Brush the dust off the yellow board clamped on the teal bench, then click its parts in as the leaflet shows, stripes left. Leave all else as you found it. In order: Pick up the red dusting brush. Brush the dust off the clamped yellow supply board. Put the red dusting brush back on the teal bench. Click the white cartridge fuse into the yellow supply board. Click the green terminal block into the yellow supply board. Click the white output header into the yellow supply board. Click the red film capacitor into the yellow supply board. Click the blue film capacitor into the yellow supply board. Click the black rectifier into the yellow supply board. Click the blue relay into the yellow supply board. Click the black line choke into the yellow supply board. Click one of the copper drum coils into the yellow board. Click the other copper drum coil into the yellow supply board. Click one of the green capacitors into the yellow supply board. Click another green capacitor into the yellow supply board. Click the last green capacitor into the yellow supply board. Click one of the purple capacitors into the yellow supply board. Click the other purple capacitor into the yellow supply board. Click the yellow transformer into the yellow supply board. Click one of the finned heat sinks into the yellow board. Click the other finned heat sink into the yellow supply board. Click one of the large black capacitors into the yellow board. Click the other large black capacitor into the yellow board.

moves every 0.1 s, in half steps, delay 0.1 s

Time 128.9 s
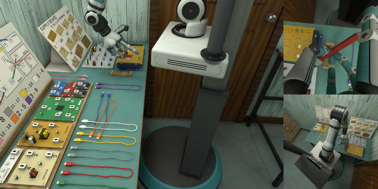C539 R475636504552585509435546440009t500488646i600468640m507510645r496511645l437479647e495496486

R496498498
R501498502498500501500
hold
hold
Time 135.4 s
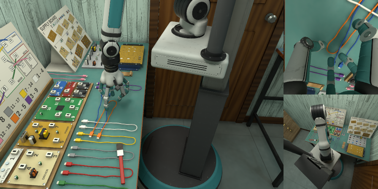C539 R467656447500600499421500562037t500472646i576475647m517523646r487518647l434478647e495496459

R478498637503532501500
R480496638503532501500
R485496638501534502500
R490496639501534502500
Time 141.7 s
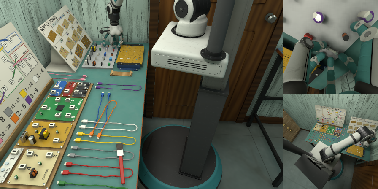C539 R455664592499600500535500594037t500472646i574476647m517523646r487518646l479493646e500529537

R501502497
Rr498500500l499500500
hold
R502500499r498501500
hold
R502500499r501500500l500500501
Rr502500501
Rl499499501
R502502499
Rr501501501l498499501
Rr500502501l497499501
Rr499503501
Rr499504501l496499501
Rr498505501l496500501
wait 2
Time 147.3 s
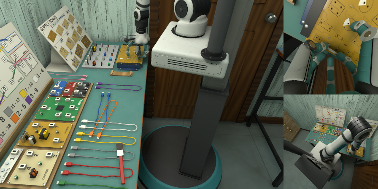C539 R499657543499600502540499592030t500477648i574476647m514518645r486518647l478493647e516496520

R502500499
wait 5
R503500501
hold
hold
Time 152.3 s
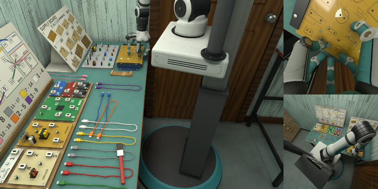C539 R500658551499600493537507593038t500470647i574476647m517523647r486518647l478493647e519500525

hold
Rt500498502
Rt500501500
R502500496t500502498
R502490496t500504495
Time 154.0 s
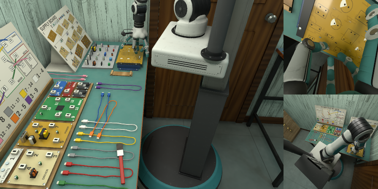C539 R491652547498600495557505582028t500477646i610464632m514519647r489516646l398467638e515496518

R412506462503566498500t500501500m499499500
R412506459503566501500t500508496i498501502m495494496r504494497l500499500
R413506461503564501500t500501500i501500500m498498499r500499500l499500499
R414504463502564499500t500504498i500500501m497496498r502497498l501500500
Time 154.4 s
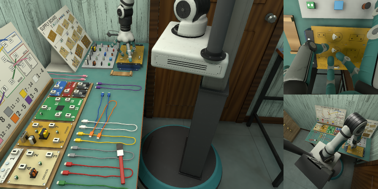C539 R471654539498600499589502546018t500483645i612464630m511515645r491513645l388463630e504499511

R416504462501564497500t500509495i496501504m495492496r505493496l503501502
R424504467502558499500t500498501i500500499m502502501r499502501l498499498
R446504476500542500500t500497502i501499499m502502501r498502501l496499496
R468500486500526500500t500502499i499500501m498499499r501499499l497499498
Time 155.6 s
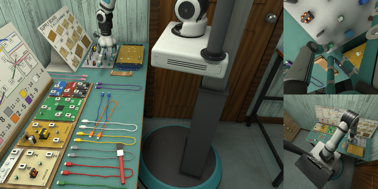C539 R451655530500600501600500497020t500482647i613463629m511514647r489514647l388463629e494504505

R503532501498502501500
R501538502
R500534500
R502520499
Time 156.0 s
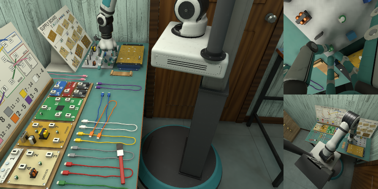C539 R451662530500600500600500496020t500482647i613463629m511514647r489515647l388463629e490509508

hold
hold
Rt500502500m499499500r501499500
Rt500505500m497496500r503496500
Rt500505500
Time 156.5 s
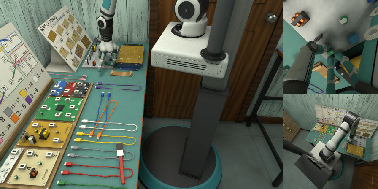C539 R451664530500600500600500496019t500483647i613463629m510514647r490514647l388463629e490509508

Rt500506500m497496500r503495500
Rt500501500m496495500r502497500
Rt500509495i499500501m495494496r505493496l502501502
Rt500517489i496501504m491488490r509487490l505502505
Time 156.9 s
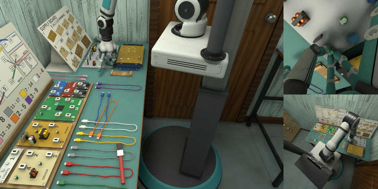C539 R451664530500600500600500496012t500486648i613463629m508511648r492511648l388463629e490509508

Rt500524483i493502506m488483485r513483485l506502505
R503496501i493503506m489484487r512484486l506502505
R503480501i494502505m490483487r511483487l506502505
R504464500i494502505l506502505
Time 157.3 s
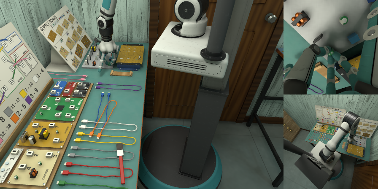C539 R451663530500600500600500496008t500488646i606466635m506510646r493510646l394465635e491508507

R517460501i494502504l506502504
R534464503l506502504
R569474505
R602486506i495502503l506502503
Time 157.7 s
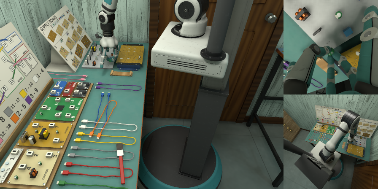C539 R456655530499600500600501496008t500488646i599468640m506510646r493510646l401468640e498501506

R624494507500502500500i494502504
R626498508i494502504r510482487l505502503
R619502508i496501502l505502502
R606506506
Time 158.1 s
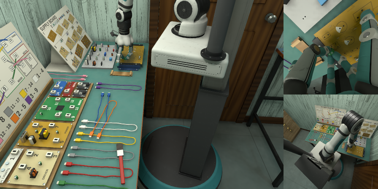C539 R482654532499600500600501495008t500488646i594470644m506510646r493510646l407470643e509495511

R579512504499502498500
R548516502i499500500m491482488
R522512501i498501501
R507504500502500499500
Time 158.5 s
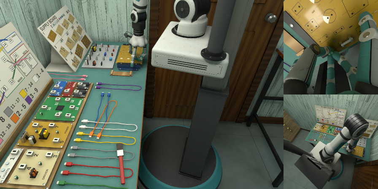C539 R497657533500600499600500494008t500488646i591470644m506510646r493510646l411471645e513496516

hold
hold
hold
hold
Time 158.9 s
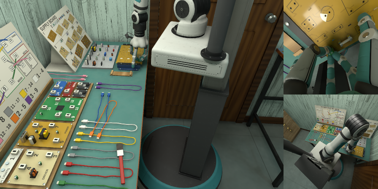C539 R497658533500600500600500494008t500488646i590471645m506510646r493510646l411471645e513496516

R502500499499502498500
R501502497
R502504499i499500500m492481487r509482488
R502504499
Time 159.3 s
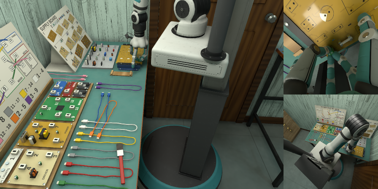C539 R497658533501600500600499493008t500488646i590471645m506510646r493510646l411471645e512496516

R502504499
hold
hold
hold
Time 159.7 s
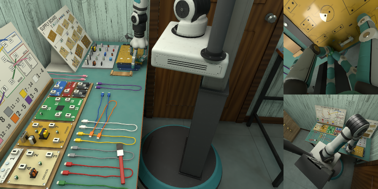C539 R497659533501600500600499493008t500488646i589471645m507510646r493510646l411471645e512497516

R502506499
R502510499
R503512501
R503516501
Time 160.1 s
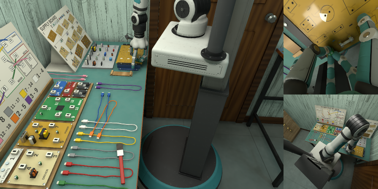C539 R497659533500600500600500493008t500488646i589471645m506509646r493510646l411471645e511497517

R502514499500500500500m489484487r512483487
R502512499
R502506499
R502500499
R502500499
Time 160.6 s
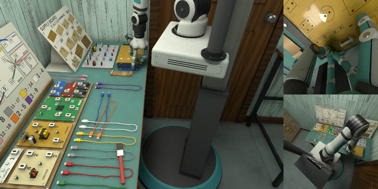C539 R497659533500600500600500493008t500488646i589471645m506510646r494510646l411471645e511497516

hold
hold
R502498499
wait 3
Rt500514492m493489493r507489493
Rt500502499m499498499r501498499
Rt500499500m500501500r500501500
hold
Rt500500499m500500499r500500499
Rt500500499m500500499r499500499
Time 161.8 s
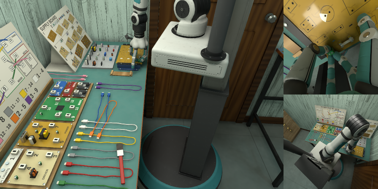C539 R497659533501600500600499493012t500486646i589471645m507512646r493512647l411471645e512497516

Rt500497499i502499499m502502499r498502499l498499499
Rm502502500r498502500
hold
Rt500499501i510497495r498501501l491497495
R501492502i513496492m501501500l485495491
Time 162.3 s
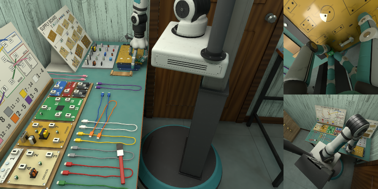C539 R497659533501600500600499493017t500483645i591470644m509514646r491514646l409470644e511497516

R501476502500498500500t500499501i513496492
R492464502500486500500i512496491l490497493
R474466511500462500500i510497492m501501501l492497493
R456476520500440500500i507498494l493498494
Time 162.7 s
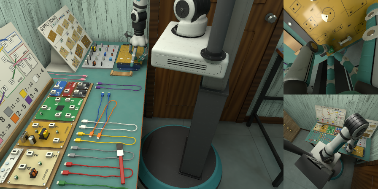C539 R495654533501600500600499501019t500482646i607465634m510514646r490514647l394465634e514493512

R445488524500426500500
R441496526500420500500i502499498
R439500527500418500500
R439500527499418503500
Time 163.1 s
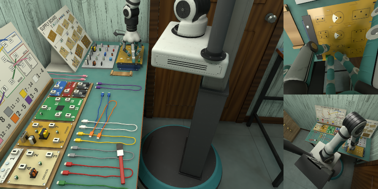C539 R483652539501600500584499554020t500482646i612464630m510515647r490514647l388464630e510495512

R441500526499418503500
R441498526501418502500
R440498525500418500500
R441498526500418500500
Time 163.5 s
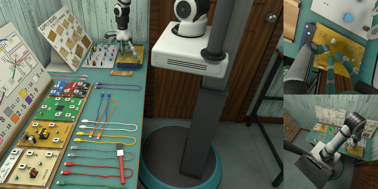C539 R469652545500600501536499593020t500482647i612463629m511515647r490514647l388464630e504500513

R441498526500418500500
R441498526498418501500
R439498527498418501500
R441498526501418502500
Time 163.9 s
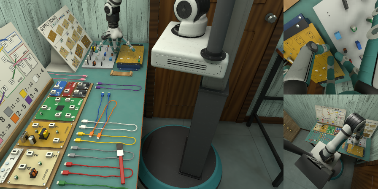C539 R456652550500600500475500597020t500482647i612463629m511515647r490514647l388464630e499505515

R441498526501416502500
R441498526500416500500
R438500526500418500500
R440500525501418502500
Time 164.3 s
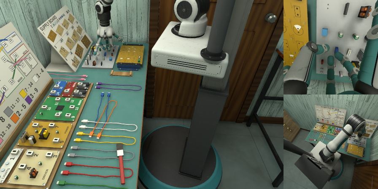C539 R442652556501600500423500563020t500482647i612463629m511515647r490514647l388464630e494512517

R441500526501418502500
R449504524500428500500
R464514515500450500500
R481518507501472502500
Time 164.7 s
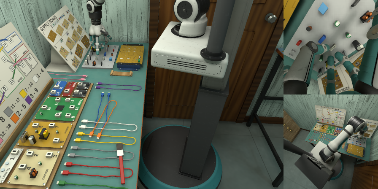C539 R430653561501600500401501512020t500482647i612463629m511515647r490514647l388464630e489520518

R493510504501488502500
R501502502
hold
hold
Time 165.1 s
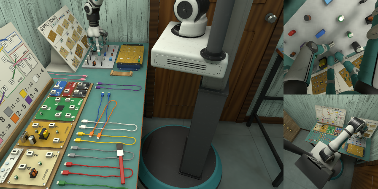C539 R429655562500600500400500504020t500482647i612463629m511515647r490514647l388464630e488521519

hold
R500516500
R500532500
R502540499
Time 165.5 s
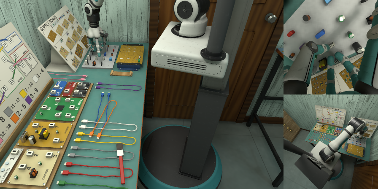C539 R428659562500600500400500504020t500482647i612463629m511515647r490514647l388464630e487524520

R502536499
R502520499
R502504499
R502498499
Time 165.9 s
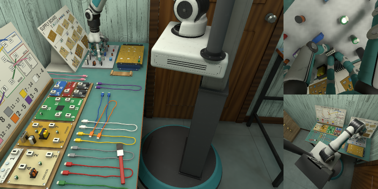C539 R428664562500600500400500504020t500482647i612463629m511515647r490514647l388464630e485527521

hold
Rt500502500m499498500r501498500
Rt500505500m497495500r503496500
Rr503496500
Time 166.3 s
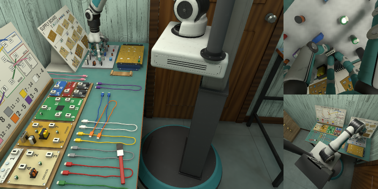C539 R428664562500600500400500504016t500484647i612463629m510514647r491513647l388464630e485527521

Rt500505500m497495500r503495500
Rt500505500m496495500r503495500
Rt500501500m496495499r504495499
Rt500505497m497496497r504496497
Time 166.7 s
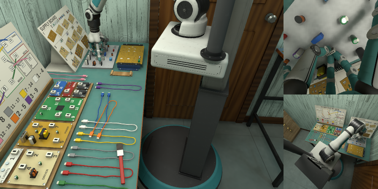C539 R428664562500600500400500504008t500487648i612463629m507510648r493509648l388464630e485527521

Rt500514491i496502504m492490491r508490491l503501503
Rt500522484i494502505m488485486r512485486l505501504
Rt500523484i494502505m488484486r512483486l506502505
R502494499i494502505l506502505
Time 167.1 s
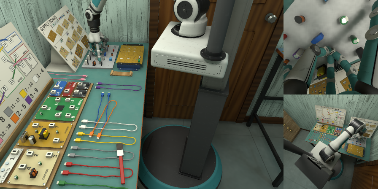C539 R428664562500600500400500504005t500489646i607465634m506508646r494508646l392465633e485527521

R502480499i494502505l506502505
R503464501i494502504l506502504
R516460504i494502504l506502504
R536464509i494502504m489484487l506502504
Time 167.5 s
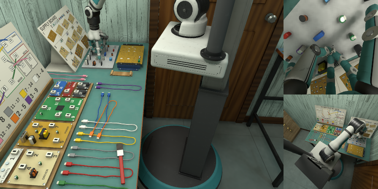C539 R430658562500600500400500504005t500489646i600467639m506508646r494508646l399467639e488523520

R567474518i493502504l507502504
R595484526498502501500i493502504l507502504
R617492532l507502504
R623496533i495502502l506502503
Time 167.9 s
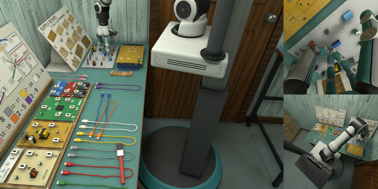C539 R448655568499600500400499505005t500489646i593470643m506508646r494508646l407470643e497514523

R624500535
R624500535
R625498532501502497500
R624498531
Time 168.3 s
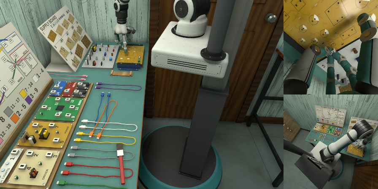C539 R475655575499600500400499505005t500489646i589471645m506508646r494508646l411471645e510508529

R615502528
R603506527
R572512519
R544516511
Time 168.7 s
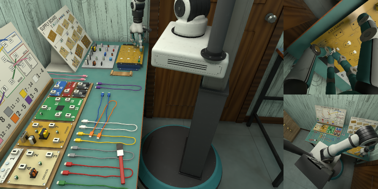C539 R497656581499600500400499506005t500489646i589471645m506508646r494508646l411471645e521507534

R521510504
hold
hold
R501498497500502500500
